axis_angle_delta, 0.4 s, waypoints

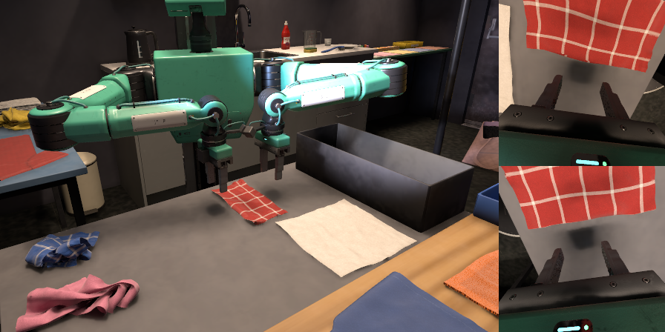R 438 -21 81, -1 1 -100, 93 36 -1, 60. L 400 147 81, 1 -2 -100, -94 -35 0, 61. Base. Camera 1364 -139 534, -90 20 -40, 23 97 -2

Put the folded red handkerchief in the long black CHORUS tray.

right position: -0.4 3.6 -4.3; rotation: 0.88 0.47 -0.04 2.0
left position: -0.1 -2.3 -4.5; rotation: -0.91 -0.42 0.00 3.6; gripper: 6.0
base: 0.0 0.0 0.0
